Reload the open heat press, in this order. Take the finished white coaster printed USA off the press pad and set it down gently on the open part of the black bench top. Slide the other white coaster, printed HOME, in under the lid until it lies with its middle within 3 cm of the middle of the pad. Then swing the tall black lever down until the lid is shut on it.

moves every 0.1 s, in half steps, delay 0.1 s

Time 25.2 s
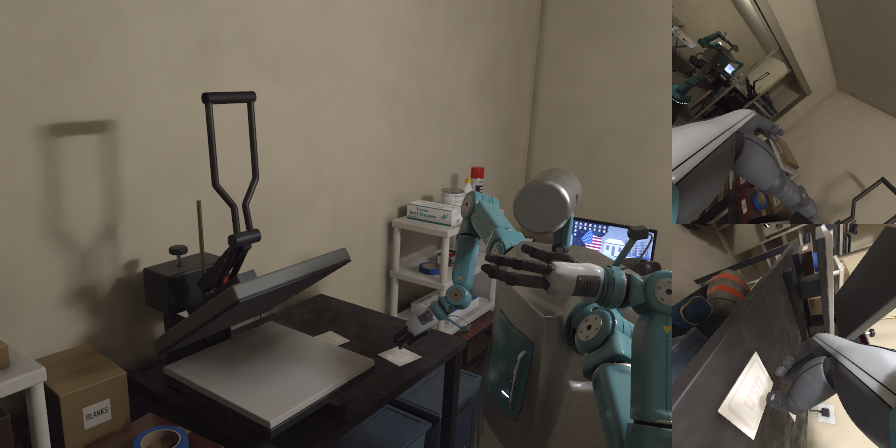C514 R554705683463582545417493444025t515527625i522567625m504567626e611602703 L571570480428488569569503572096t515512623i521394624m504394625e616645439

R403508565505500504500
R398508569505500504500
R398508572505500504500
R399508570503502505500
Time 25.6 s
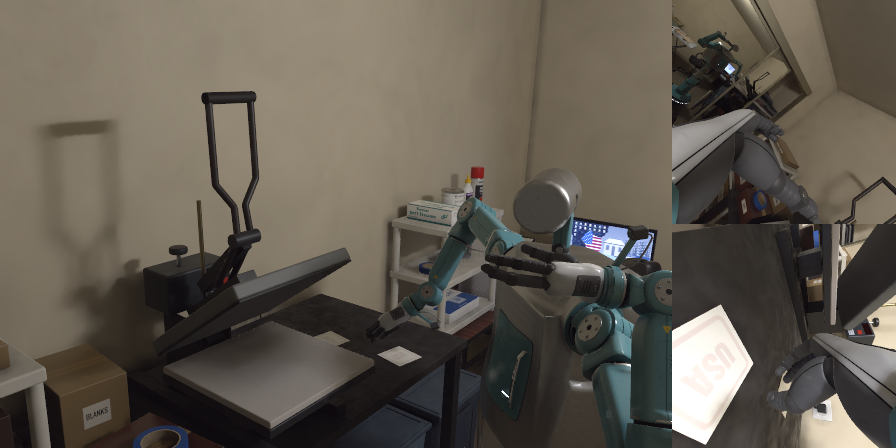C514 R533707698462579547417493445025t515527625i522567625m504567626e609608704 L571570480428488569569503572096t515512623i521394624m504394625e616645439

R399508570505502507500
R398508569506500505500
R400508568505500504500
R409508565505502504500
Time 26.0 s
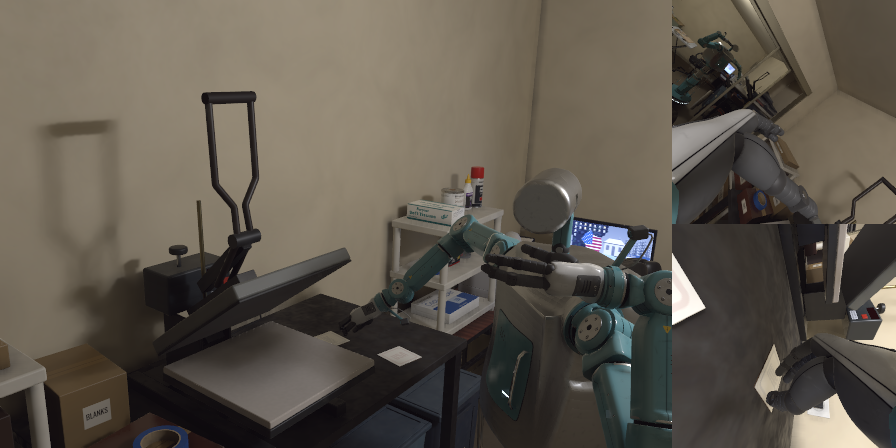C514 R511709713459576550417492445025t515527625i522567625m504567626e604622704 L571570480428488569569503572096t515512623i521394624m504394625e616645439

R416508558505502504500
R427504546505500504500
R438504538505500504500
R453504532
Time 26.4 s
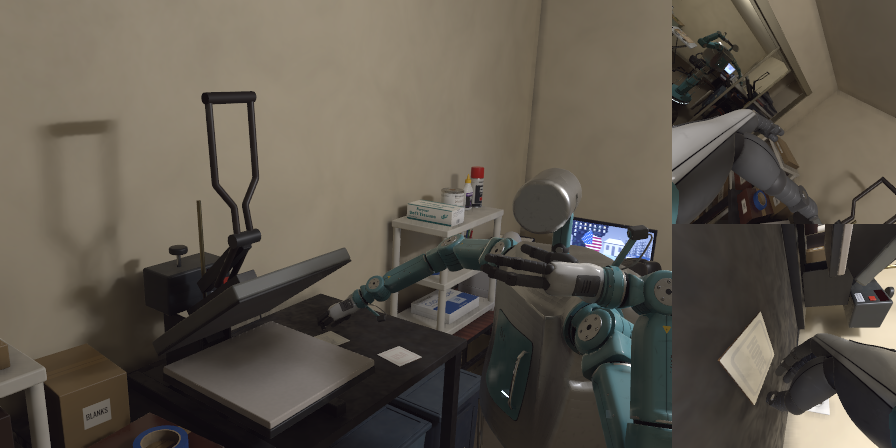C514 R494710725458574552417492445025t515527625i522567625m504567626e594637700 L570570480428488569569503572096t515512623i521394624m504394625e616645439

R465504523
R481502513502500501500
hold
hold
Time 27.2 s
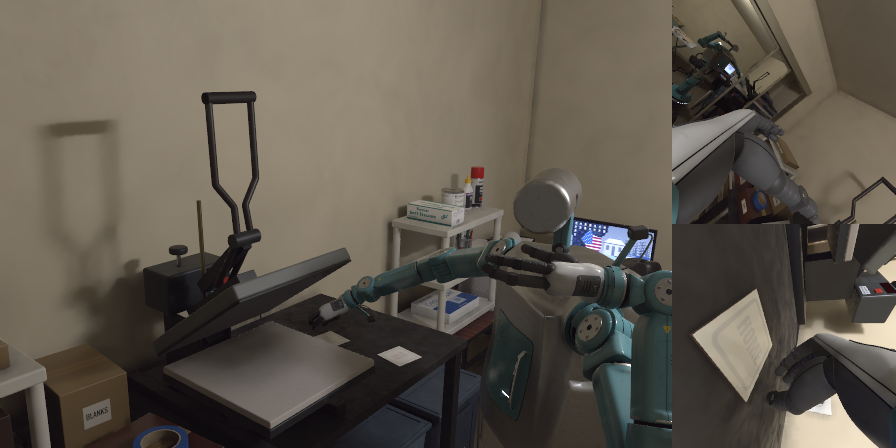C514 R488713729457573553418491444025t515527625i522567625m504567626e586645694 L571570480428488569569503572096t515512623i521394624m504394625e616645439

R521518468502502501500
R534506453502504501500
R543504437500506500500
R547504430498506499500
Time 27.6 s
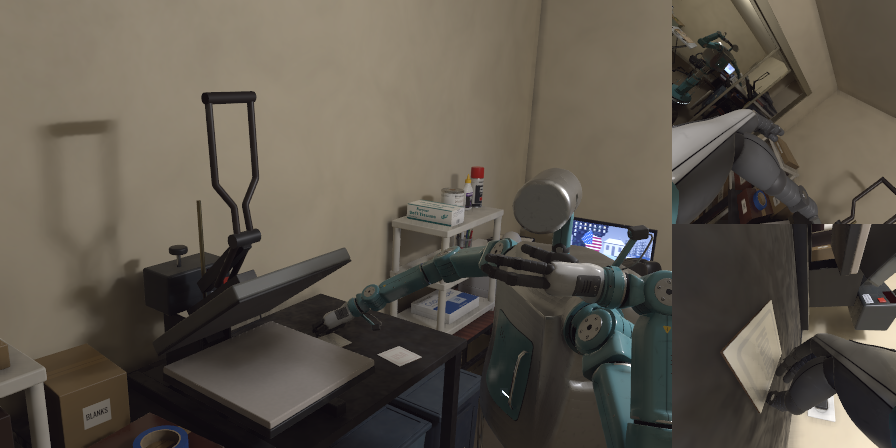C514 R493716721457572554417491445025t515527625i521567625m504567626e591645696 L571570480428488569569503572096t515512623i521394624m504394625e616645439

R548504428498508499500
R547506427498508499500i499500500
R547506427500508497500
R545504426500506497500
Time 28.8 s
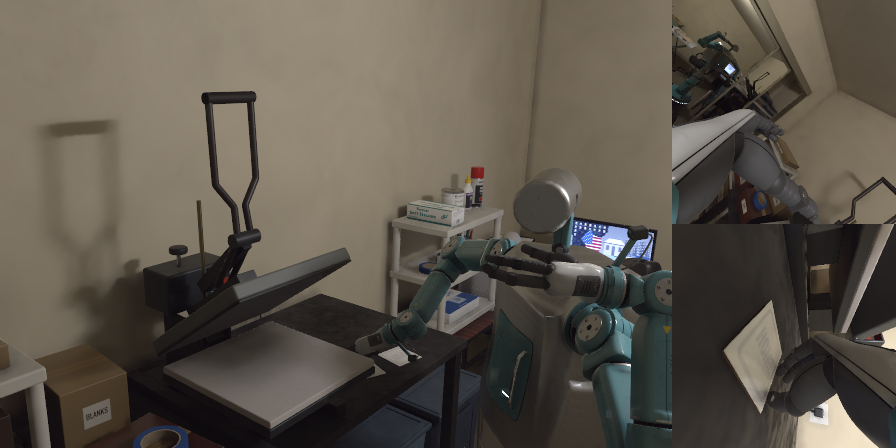C514 R519716674467573560409491461025t515526624i521566625m504567626e597639700 L571570480428488569569503572096t515512623i521394624m504394625e616645439

R533504421500508500500t500500501
R528506427501508498500t500501500i500498500m501499499
R525504435500506497500t500505499i500496499m501497498
R520504447498504499500t501506499i500496499
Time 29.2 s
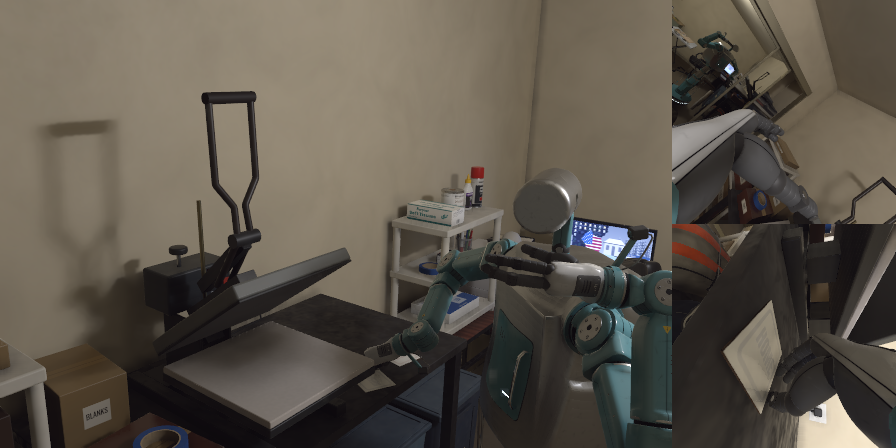C514 R526716659471573562406491466024t515527624i521566625m504566625e594648696 L571570480428488569569503572096t515512623i521394624m504394625e616645439

R516504459500504500500e484528482
R508504478t500497501i501504501m500502501
R502504491
Ri501506501
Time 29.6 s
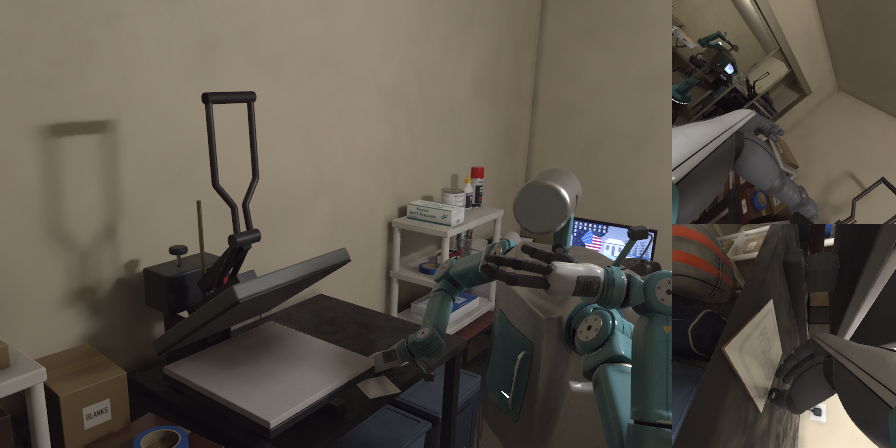C514 R529716652472572563406491468019t515530624i521563624m505565625e592654692 L571570480428488569569503572096t515512623i521394624m504394625e616645439

hold
Ri501506501
Rt500498501
R498504499i501505502
R501504486
R507504469
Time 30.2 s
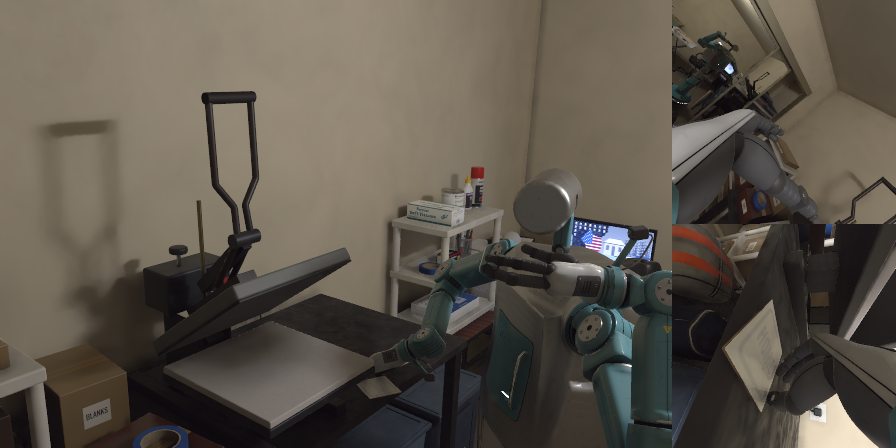C514 R529716652472573563406491468025t515527625i521567625m504567625e592654692 L571570480428488569569503572096t515512623i521394624m504394625e616645439

R510506462t501500500
R510504462t501501499i501501500
R506492477i501500500
R502478494i501499499
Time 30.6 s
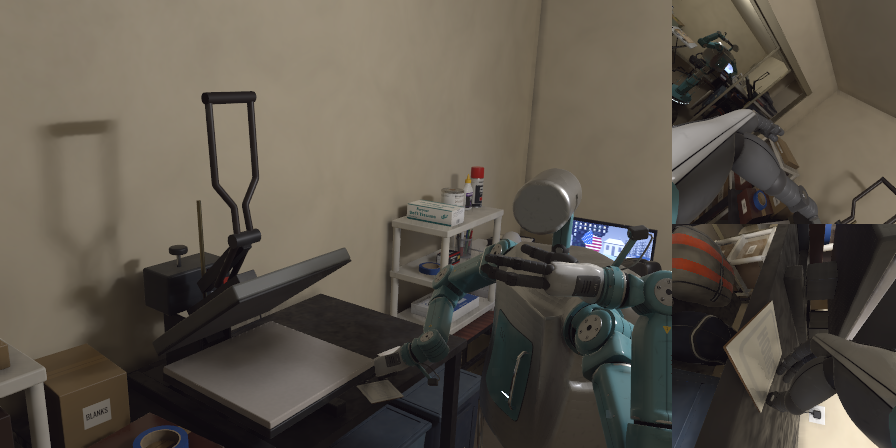C514 R531716645472572563406491468027t515526625i521570626m504567625e590659689 L571570480428488569569503572096t515512623i521394624m504394625e616645439

R497468503i500497499
R497470503
R499480502i499498500
hold
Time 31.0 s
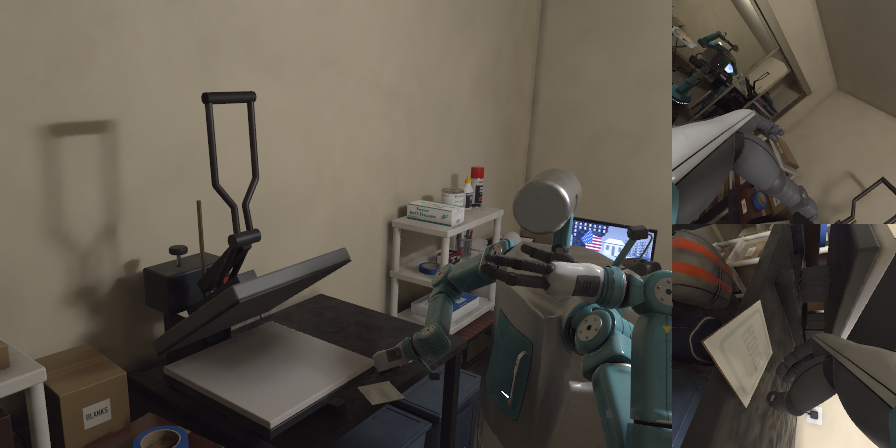C514 R531710644472573563406491468025t515527624i522568625m504567625e590657689 L571570480428488569569503572096t515512623i521394624m504394625e616645439

hold
hold
hold
R498502499 L500496500
Re498492499 L500490500e501490498
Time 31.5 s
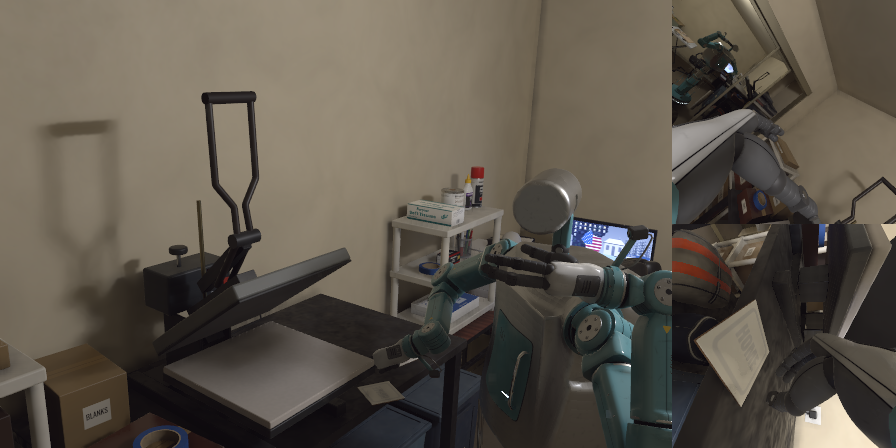C514 R531709645472573563406491468025t515527624i521567626m504567625e590657690 L571570480428488569569503572096t515512623i521394624m504394625e616645439

Re500486497 L500484500e502486501
Re503484497 L500480500e500482503
Re504486495 L500476500e500478500
Re504482495 L500472500e500472500
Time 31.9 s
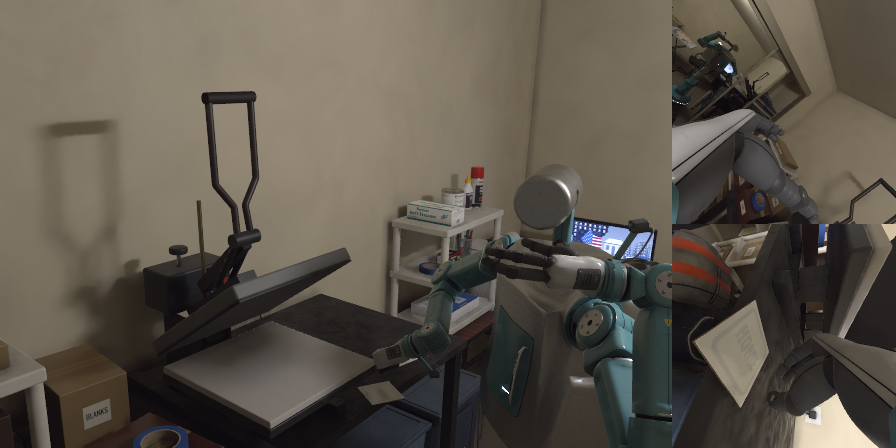C514 R531709644472573563406491468025t515527624i521567626m504567625e589655689 L571567480428488569569503572096t515512623i521394624m504394625e616642439

R500502500e504480493 L500468500e502468501
Re505476491 L500464500e502464501
Re505476491 L500462500e502462501
Re505474491 L500458500e502460501
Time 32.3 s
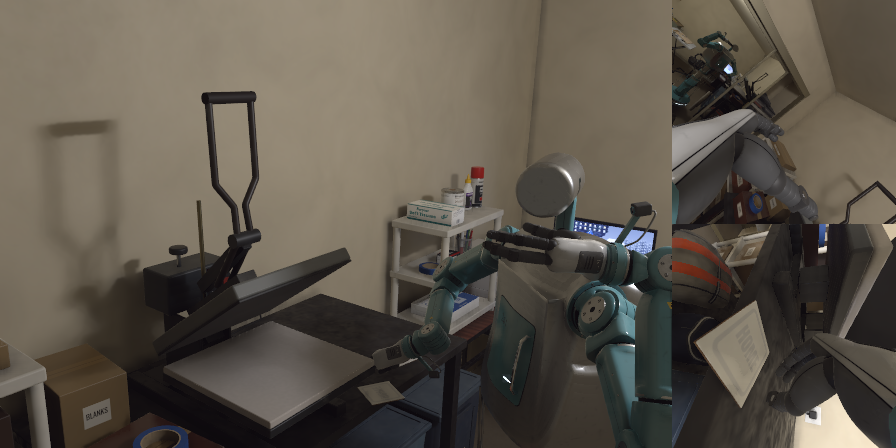C514 R531710644472573563406491468025t515527624i521567626m504567625e590651687 L571560480428488569569503572096t515512623i521394624m504394625e617635439

Re504474488 L500458500e502458501
Re504472488 L500456500e500456500
Re503474487 L500456500e500458500
R502500501e503474487 L500458500e500458500
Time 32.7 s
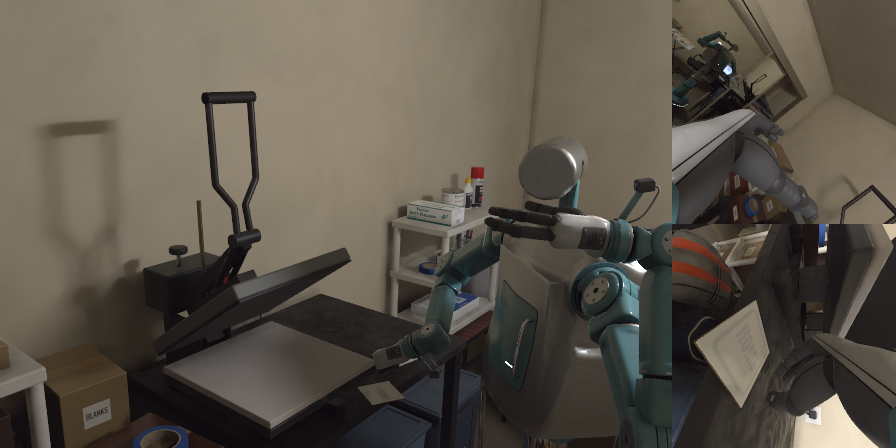C514 R531710644472573563406491468025t515527624i521567626m504567625e591645684 L571551480428488569569503572096t515512623i521394624m504394625e617626439

Re503474487 L500460500e502460501
Re503474487 L500460500e500462500
Re501476486 L500462500e500464500
Re502480488 L500468500e500468500
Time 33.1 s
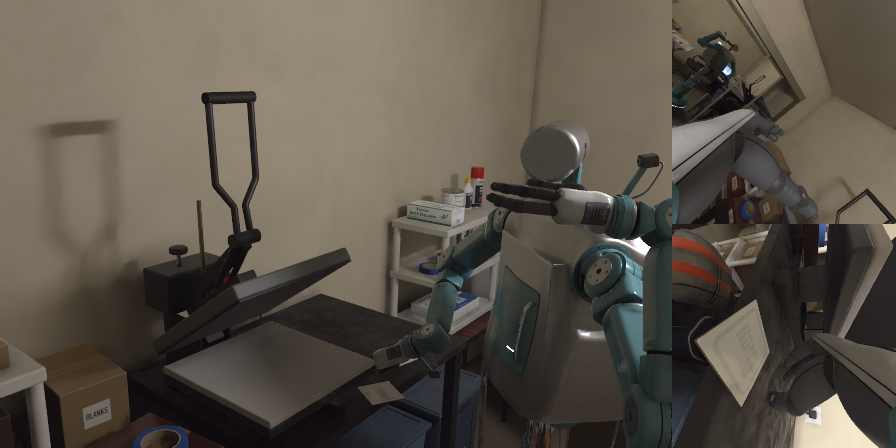C514 R531709645472573563406491468025t515527624i521567626m504567625e591640682 L571542480428488569569503572096t515512623i521394624m504394625e617617440

Re500482490 L500472500e500472500
R500498500e502484491 L500474500e500476500
Re501488493 L500478500e500480500
L500486500e500486500
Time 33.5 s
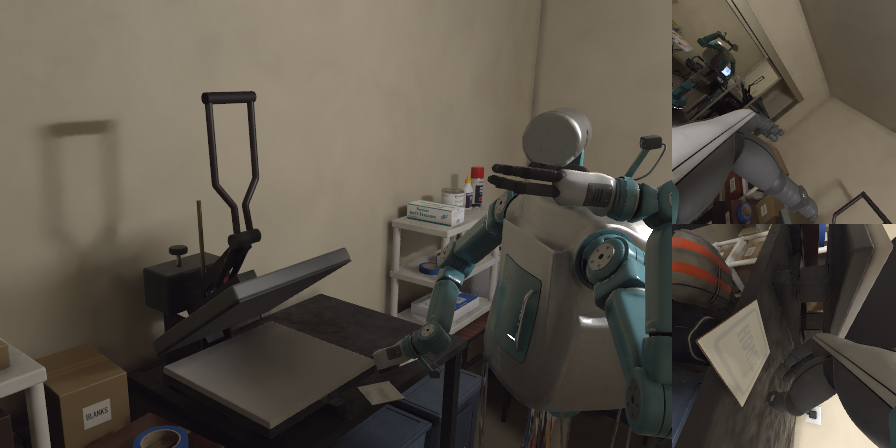C514 R531710645472573563406491468025t515527624i521567626m504567625e592636679 L571535480428488569569503572096t515512623i521394624m504394625e617610440

L500492500
hold
hold
L500498500
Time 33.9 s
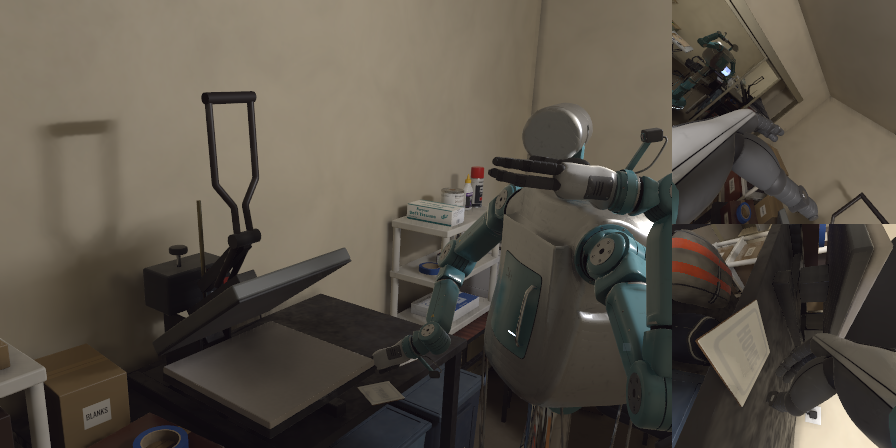C514 R531710644472573563406491468025t515527624i521567626m504567625e592635678 L571533480428488569569503572096t515512623i521394624m504394625e617608440

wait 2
R504498493508494496500
R505498484518486494500
R509498476528478491500
R511496473536472488500
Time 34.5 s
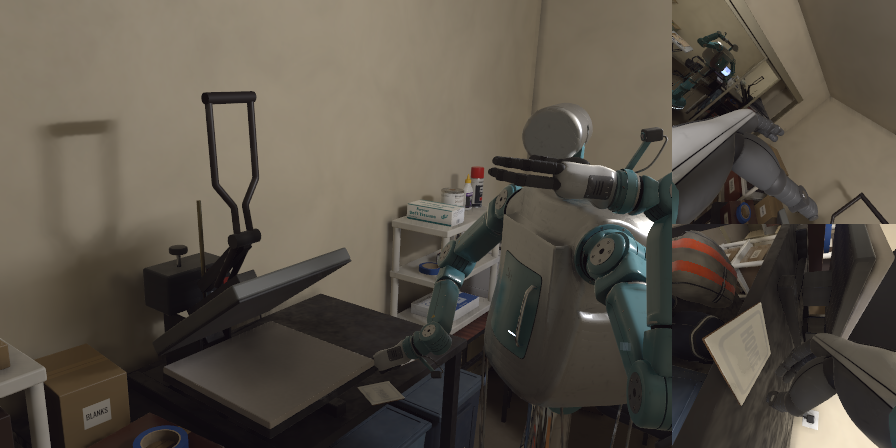C514 R531709643471569566407496463025t515527624i521567626m504567625e591635677 L571533480428488569569503572096t515512623i521394624m504394625e617608439

R515496469543466486500
R517496467547464484500
R519498464549464484500
R521498465549462484500
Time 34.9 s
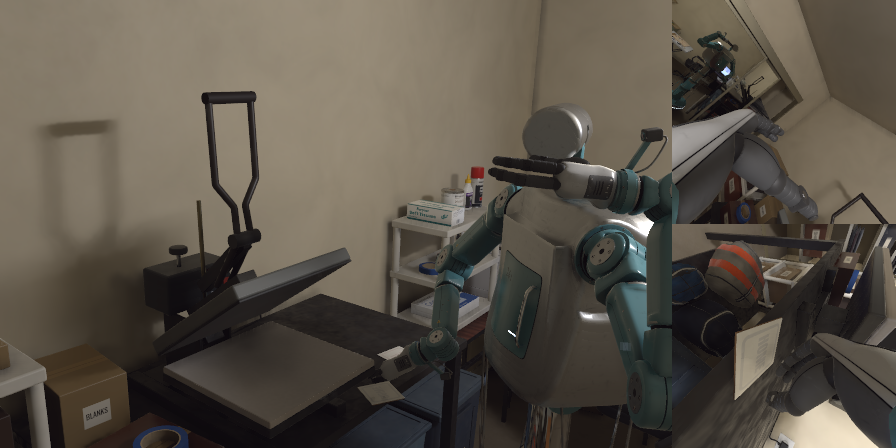C514 R534708637460551576419518444025t515527624i521567626m504567625e588638673 L571533480428488569569503572096t515512623i521394624m504394625e617608439

R519496467548462482500e479504475
R519496467547462484500
R518498468548462485500
R522502469549464484500
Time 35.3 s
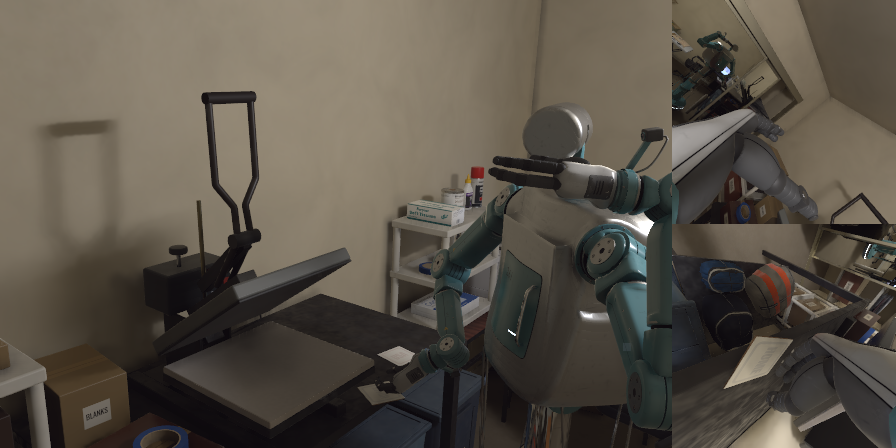C514 R537706630443529577440549437025t515527624i521567626m504567625e585639668 L571533480428488569569503572096t515512623i521394624m504394625e617608440

R528506472549464484500
R533510472549462484500
R534512474549462484500
R537514473547464484500e491510470
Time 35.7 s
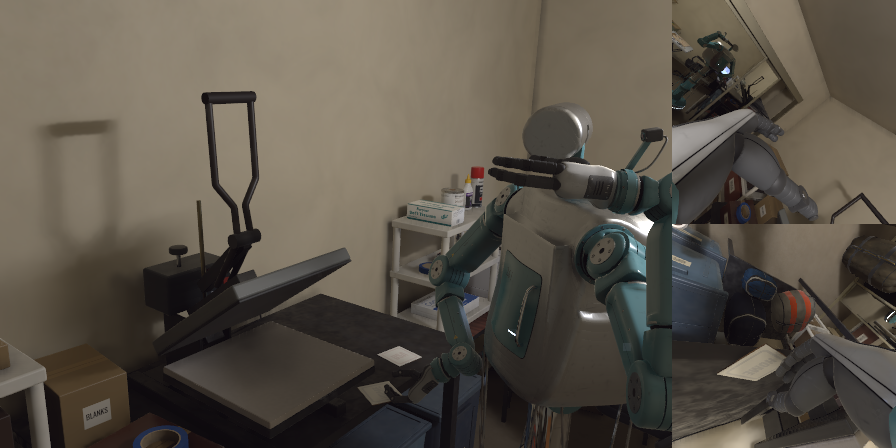C514 R543707623425511565465577447025t515527624i521567626m504567625e583642662 L571533480428488569569503572096t515512623i521394624m504394625e617608440

R536514475547464484500e491508470
R532514477545466485500e494508472
R525518485540470486500
R519526490536472488500
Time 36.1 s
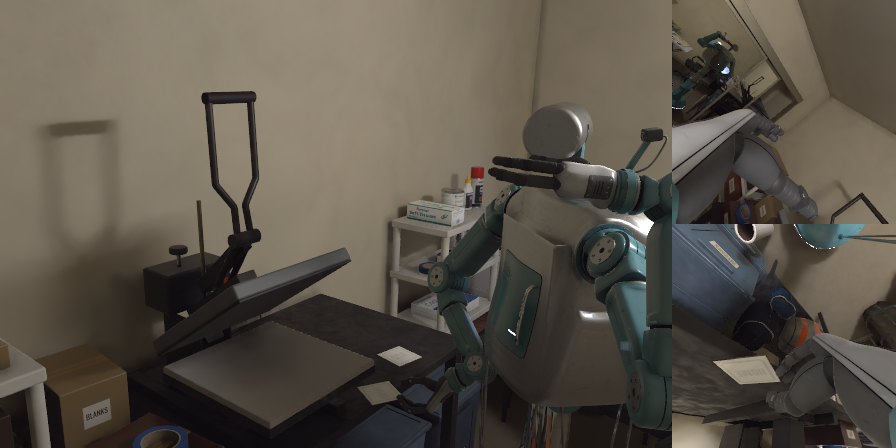C514 R549709617411501545486595471025t515527624i521567626m504567625e581644656 L571533480428488569569503572096t515512623i521394624m504394625e617608440

R511534496533474488500
R503540500529478490500
R490532510522484492500
R479520519514490496500
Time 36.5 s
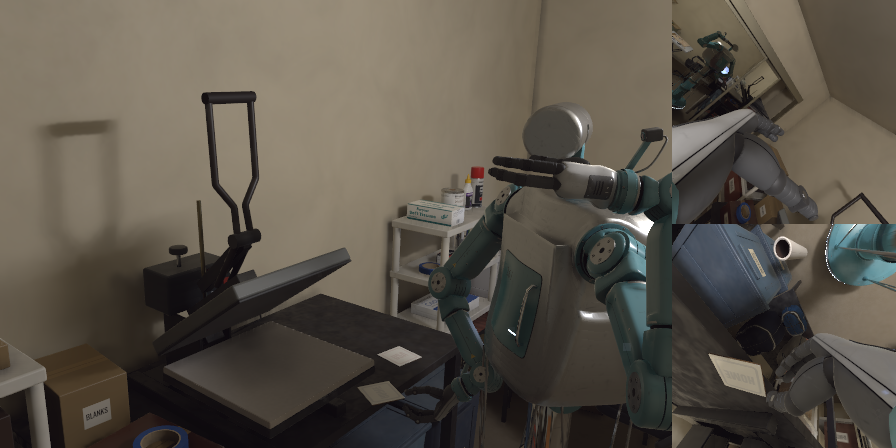C514 R552716615404499527498600494025t515527624i521567626m504567625e582646651 L571533480428488569569503572096t515512623i521394624m504394625e617608440

R466510529507494498500
R458504536
R461500532
R469498526
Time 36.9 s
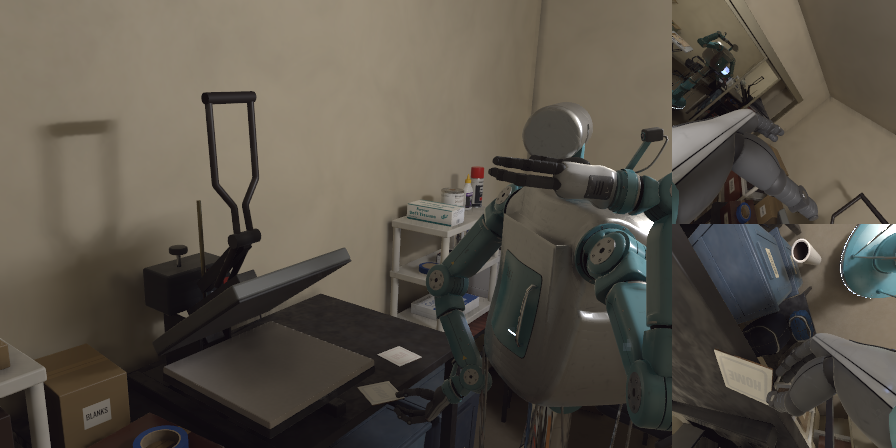C514 R545719620402500521500600501025t515527624i521567626m504567625e579643654 L571533480428488569569503572096t515512623i521394624m504394625e617608440

R484500513
R495500503
hold
hold
R500500500t500501501i500496500m500497500
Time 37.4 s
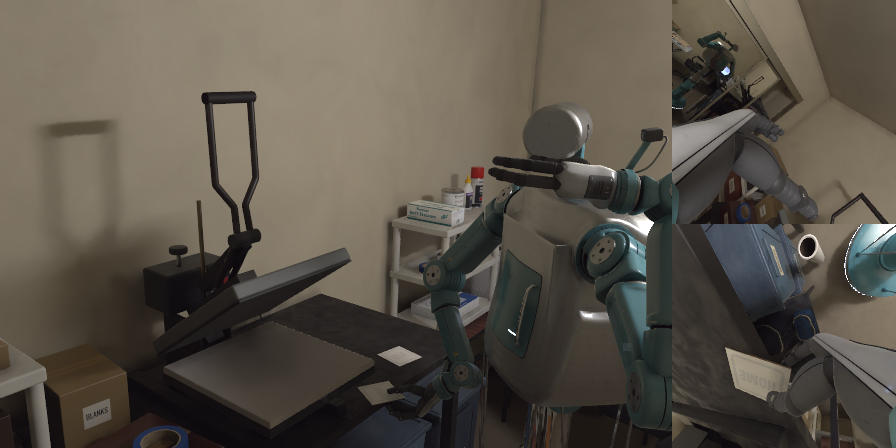C514 R541719623402500521500600500025t515527624i521567626m504567625e578642656 L571533480428488569569503572096t515512623i521394624m504394625e617608440

Rt500503501i500494500m500495500
Rt500504500i500494500
Rt500506500i500494500m500495500
Rt500506500i500494500m500495500
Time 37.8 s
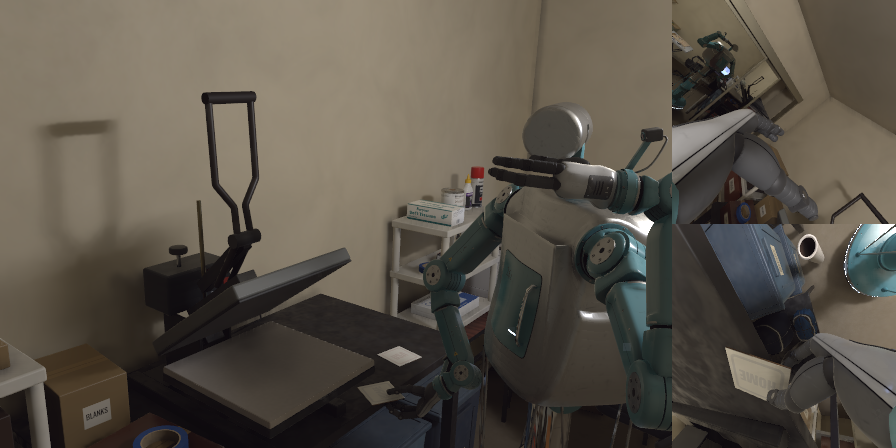C514 R541719623402500521500600500017t516530625i521561626m505562625e578642656 L571533480428488569569503572096t515512623i521394624m504394625e617608440

Ri500494500m500495500
Rt500505500i500493500m500495500
Rt499505500i500493500m500495500
Rt499506500m500495500
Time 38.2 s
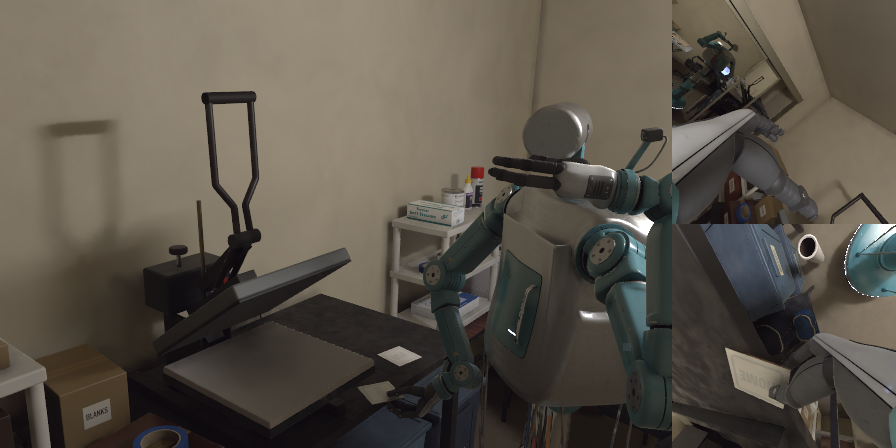C514 R541719623402500522500600500005t516536625i521555626m505556625e578642656 L571533480428488569569503572096t515512623i521394624m504394625e617608440

Rt500506500m500495500
Rt501504498i500495498m500500499
Rt501509496i500494497m500500498
Rt501510496
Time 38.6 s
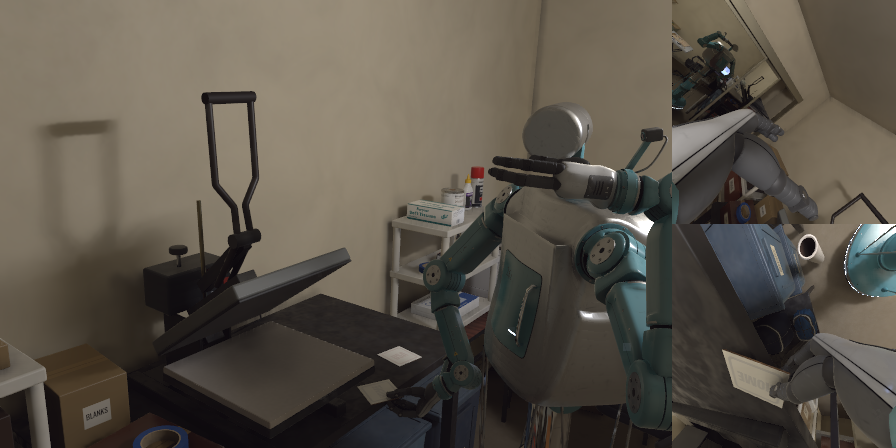C514 R541719623402500522500600500000t515536625i521551626m505553625e578642656 L571533480428488569569503572096t515512623i521394624m504394625e617608440

Rm500499499
Rt502510497i499497499m500499500
hold
hold
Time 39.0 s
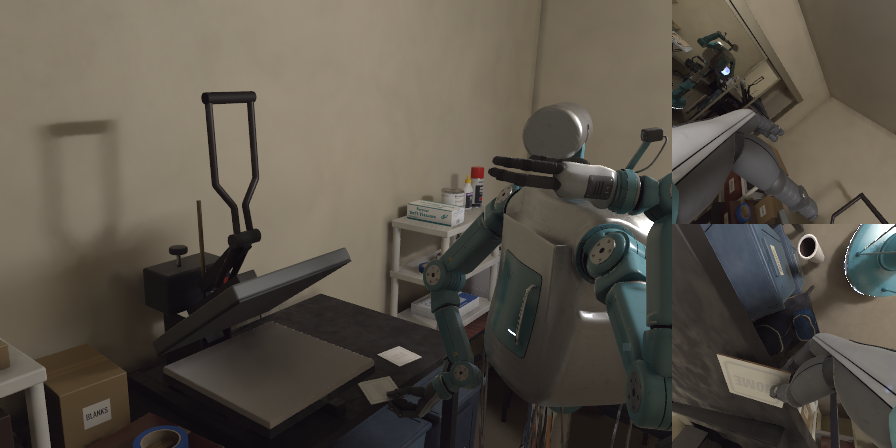C514 R541719623402500522500600500000t515536625i521550625m505553624e578642656 L571533480428488569569503572096t515512623i521394624m504394625e617608440

R500480500
R496458505e482478522
R482442516
R470432524500496500500
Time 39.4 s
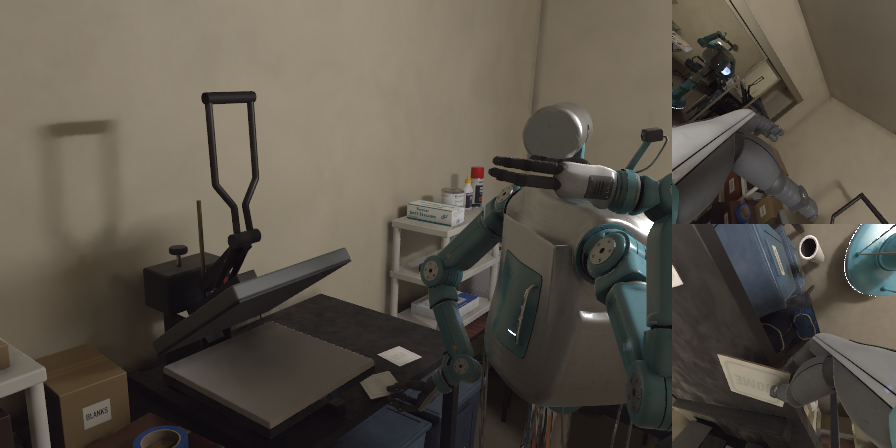C514 R540713624402500521500600500000t515537625i521550626m504553625e577639658 L571533480428488569569503572096t515512623i521394624m504394625e617608440

R469414526500494500500
R474400523502492501500
R483390515500490503500e486430558
R492384506500488503500
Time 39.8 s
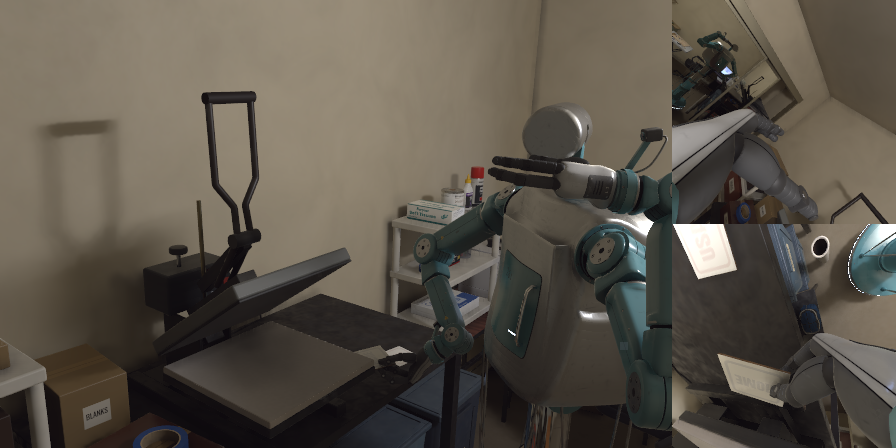C514 R534694629401501517501600500000t515537625i521550626m504553625e572627671 L571533480428488569569503572096t515512623i521394624m504394625e617608440

R496384502502488501500
R495390496502488501500
R486412479499488502500
R476438457499488502500
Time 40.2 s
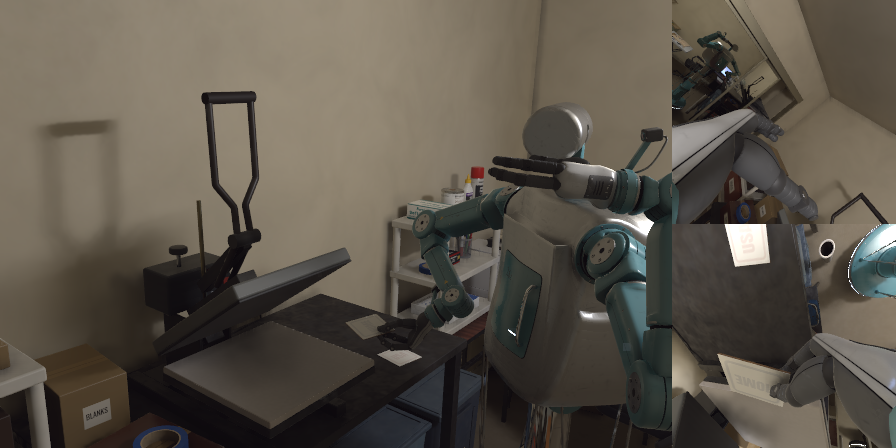C514 R533670628400501508501600500000t515537625i521550626m504553625e572613682 L571533480428488569569503572096t515512623i521394624m504394625e617608440

R462466430500486503500e456494462
R452490410502486501500
R447504400502486501500
R447510397500484500500
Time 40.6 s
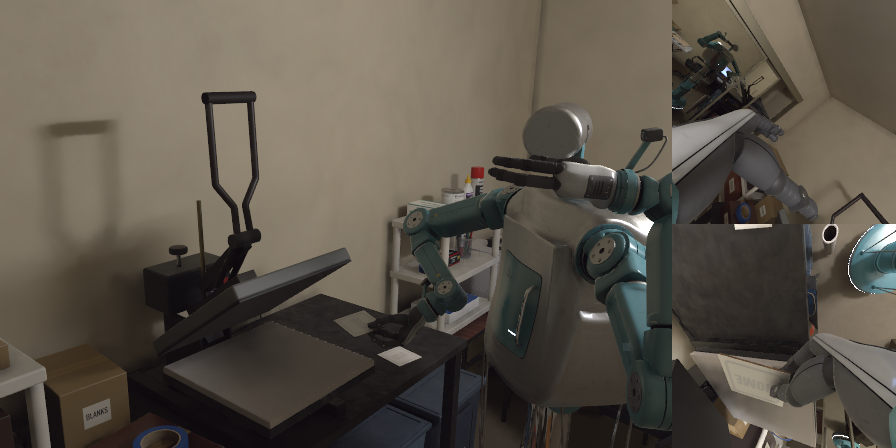C514 R525664612400500498500600500000t515537625i521550626m504553625e565611676 L570533480428488569569503572096t515512623i521394624m504394625e617608440

R448510396500484500500
R450508397500484500500
R448510399498486499500e465500423
R447510400498486499500m500498499
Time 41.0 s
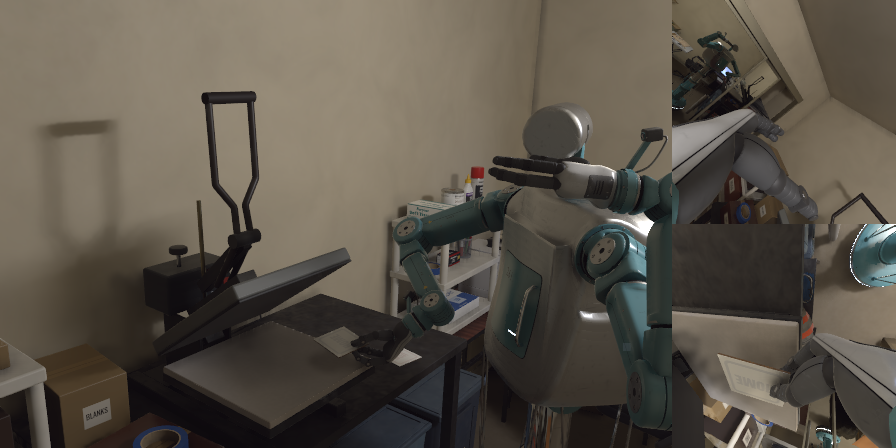C514 R513666590401500486500600500000t515537625i521550626m504553625e555614659 L571533480428488569569503572096t515512623i521394624m504394625e617608439

R452508407500486500500
R460508419500488500500
R474518440500490500500
R486528457
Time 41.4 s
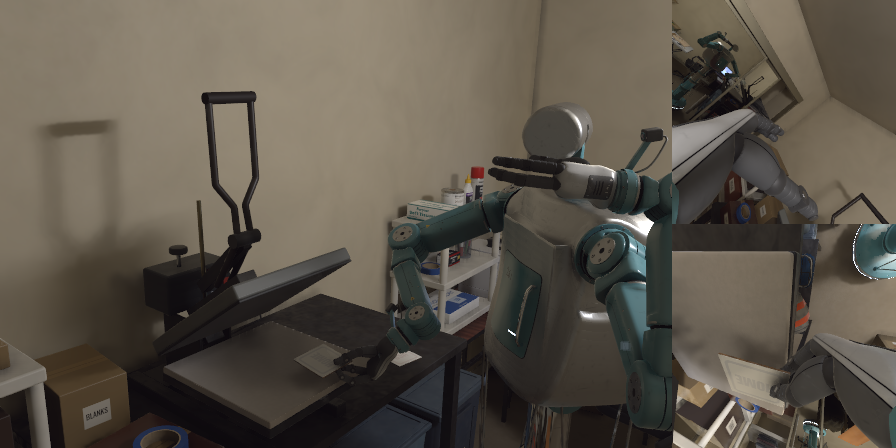C514 R503668570402499478499600500000t515537625i521550626m504553624e550614643 L571533480428488569569503572096t515512623i521394624m504394625e617608440

R496538476500496500500
R504542488
R507538498
R504526498
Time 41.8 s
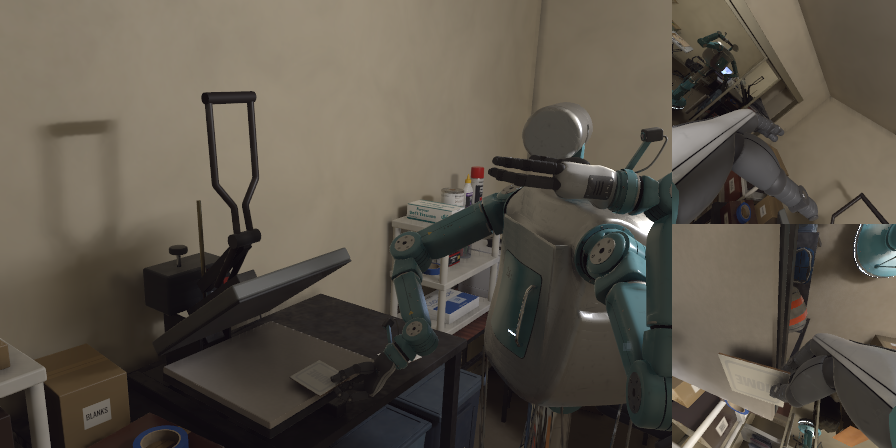C514 R503676565403499476499600500000t515537625i521550626m504553624e551619637 L570533480428488569569503572096t515512623i521394624m504394625e617608440

R502514501
hold
hold
hold
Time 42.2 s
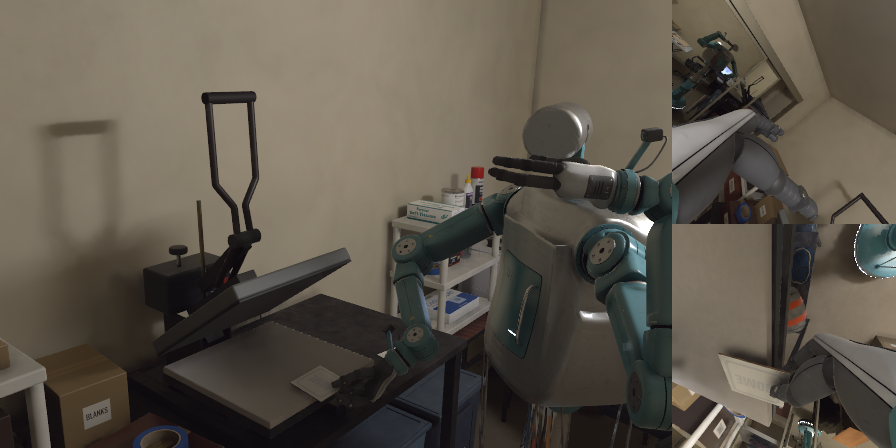C514 R503679565403499475499600500000t515537625i521550626m504553624e552621636 L571533480428488569569503572096t515512623i521394624m504394625e617608440

Rt502505499i500498500
Rt499500500i500501500m500499500
Rt500499500m500501500
Rt500498500i500501500m500503500
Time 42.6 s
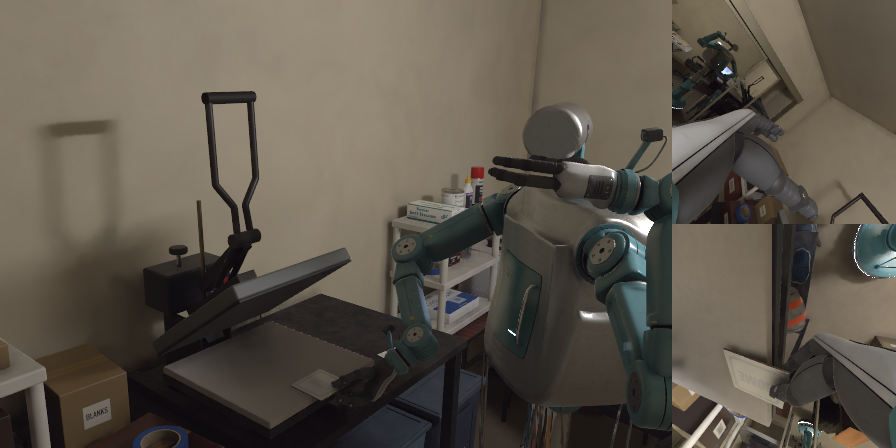C514 R503679566403499475499600500001t515536625i521552626m504553624e552621636 L571533480428488569569503572096t515512623i521394624m504394625e617608440

Rt500498500i500501500m500504500
Rt500497500i500502500m500504500
Rt500492500i500514501m500509501
Rt500491500i500514500m500510501
